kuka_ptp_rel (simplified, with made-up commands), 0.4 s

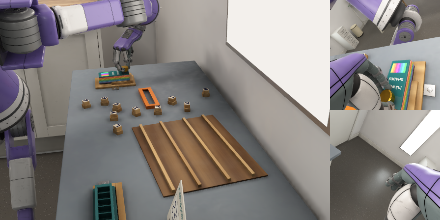R joints 154 26 -78 132 -86 100 -74, 355 -9 281, 0 0 -100, 100 0 0, 96, tips 15 -12 123, 21 106 124, 4 106 125, -13 107 122. L joints 113 110 113 61 -123 -107 139, -270 469 59, 0 0 -100, -64 77 1, 19, tips 15 -31 123, 23 -64 125, 6 -65 125, -10 -43 56. Torso joints 356. Base. Camera 1095 374 532, -89 16 -43, 19 98 -3

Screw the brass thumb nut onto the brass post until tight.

L: PTP_REL {A1 0.02, A2 -0.11, A3 -0.05, A4 0.60, A5 -0.06, A6 0.28, A7 -0.44}
L: GRIP(4.6)
L: SET_thumb({thumb_x 0.6, thumb_y 0.1, thumb_z 0.9})
L: SET_middle({middle_x 0.2, middle_y 1.4, middle_z -0.8})
